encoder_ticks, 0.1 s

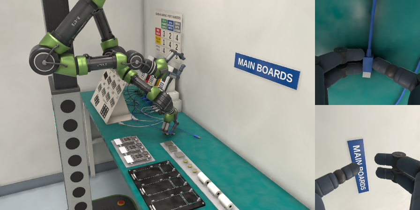R joints 1 -51 142 -2 -30 2, 388 -232 1262, 98 -4 20, -20 1 98, 21, tips 0 -20 129, 12 18 131, -12 19 131. L joints -47 13 47 -47 -57 -81, 417 -39 801, 0 0 -100, 90 44 0, 10, tips 0 14 128, 12 -13 130, -12 -13 131. Torso joints 842. Base. Camera -196 -1329 1557, 35 86 -38, 92 -38 0
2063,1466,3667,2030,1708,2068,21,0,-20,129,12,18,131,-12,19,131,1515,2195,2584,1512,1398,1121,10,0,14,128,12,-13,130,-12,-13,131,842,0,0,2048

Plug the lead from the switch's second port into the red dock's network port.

2062,1466,3667,2029,1708,2069,21,0,-20,129,12,18,131,-12,19,131,1515,2175,2642,1529,1372,1090,0,0,12,127,12,-11,129,-12,-10,130,842,0,0,2048
